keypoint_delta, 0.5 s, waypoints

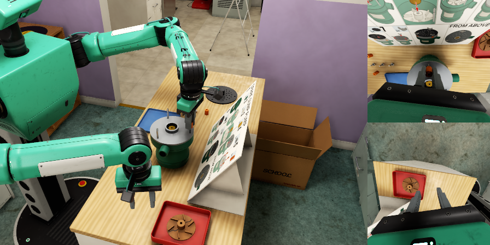R -107 694 516, 1 100 0, -100 1 -7, 42. L 26 686 846, 0 100 1, -47 1 -88, 16. Base. Camera 873, 0 63 78, 100 -1 0

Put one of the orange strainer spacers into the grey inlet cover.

R500500500 L500512500507500515492500486 B500500500
